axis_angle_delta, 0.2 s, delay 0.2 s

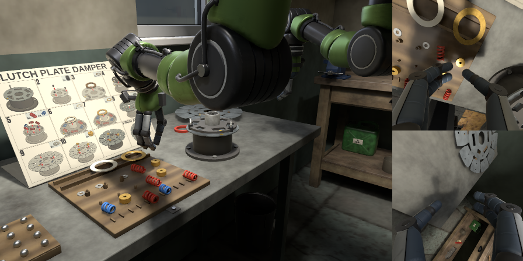R 408 -435 149, 52 -33 -79, 66 -43 61, 60, tips 0 -39 145, 12 38 146, -12 38 146. L 490 66 71, 1 0 -100, 28 -96 0, 17, tips 0 17 145, 12 -17 146, -12 -17 146. Base. Camera -86 529 347, 64 -70 -32, -74 -67 -1

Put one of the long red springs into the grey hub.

right position: 0.0 0.0 0.0; gripper: 6.1; thumb: 0.0 0.0 -0.1; index: 0.0 0.0 0.0; middle: 0.0 0.0 0.0
left position: 0.6 4.8 -3.0; rotation: 0.01 0.03 -1.00 2.0; gripper: 2.3; thumb: 0.0 0.3 0.1; index: 0.0 -0.2 0.1; middle: 0.0 -0.2 0.1
base: 0.0 0.0 0.0
